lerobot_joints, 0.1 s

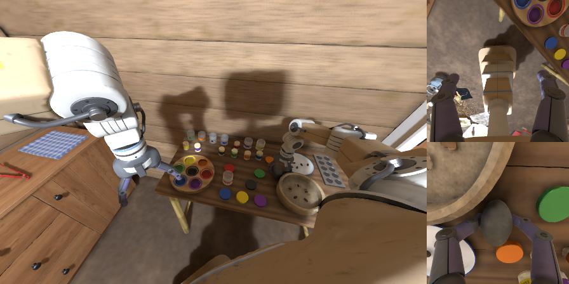R joints 38 62 -51 49 -68 -10 22, 304 -602 17, 0 0 -100, 71 71 0, 36, tips 0 -29 145, 0 24 145. L joints 119 -14 -103 78 -76 32 -87, 347 -15 321, 0 0 -100, 0 -100 0, 126, tips 0 75 146, 0 -74 147. Torso joints 600. Base. Head -32 42. Camera 87 -48 677, 63 -39 -67, -53 -85 0
{"right_j1.pos": 38.4, "right_j2.pos": 61.7, "right_j3.pos": -51.1, "right_j4.pos": 48.8, "right_j5.pos": -68.4, "right_j6.pos": -10.2, "right_j7.pos": 22.0, "right_grip.pos": 29, "right_thumb_x.pos": 0.0, "right_thumb_y.pos": -28.5, "right_thumb_z.pos": 144.7, "right_index_x.pos": 0.0, "right_index_y.pos": 24.3, "right_index_z.pos": 145.0, "left_j1.pos": 119.4, "left_j2.pos": -13.7, "left_j3.pos": -102.7, "left_j4.pos": 78.2, "left_j5.pos": -76.2, "left_j6.pos": 31.5, "left_j7.pos": -87.4, "left_grip.pos": 100, "left_thumb_x.pos": 0.0, "left_thumb_y.pos": 74.6, "left_thumb_z.pos": 146.0, "left_index_x.pos": 0.0, "left_index_y.pos": -74.0, "left_index_z.pos": 146.6, "t1.pos": 600.5, "forward.pos": 0.0, "left.pos": 0.0, "turn_left.pos": 0.0, "pan.pos": -31.9, "tilt.pos": 42.0}

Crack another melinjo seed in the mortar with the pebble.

{"right_j1.pos": 38.3, "right_j2.pos": 61.6, "right_j3.pos": -51.2, "right_j4.pos": 48.7, "right_j5.pos": -68.1, "right_j6.pos": -10.4, "right_j7.pos": 22.0, "right_grip.pos": 31, "right_thumb_x.pos": 0.0, "right_thumb_y.pos": -31.5, "right_thumb_z.pos": 144.7, "right_index_x.pos": 0.0, "right_index_y.pos": 27.3, "right_index_z.pos": 145.1, "left_j1.pos": 119.4, "left_j2.pos": -13.9, "left_j3.pos": -102.9, "left_j4.pos": 77.8, "left_j5.pos": -76.2, "left_j6.pos": 31.7, "left_j7.pos": -87.6, "left_grip.pos": 100, "left_thumb_x.pos": 0.0, "left_thumb_y.pos": 74.6, "left_thumb_z.pos": 146.0, "left_index_x.pos": 0.0, "left_index_y.pos": -74.0, "left_index_z.pos": 146.6, "t1.pos": 600.4, "forward.pos": 0.0, "left.pos": -0.1, "turn_left.pos": 0.0, "pan.pos": -31.9, "tilt.pos": 42.0}
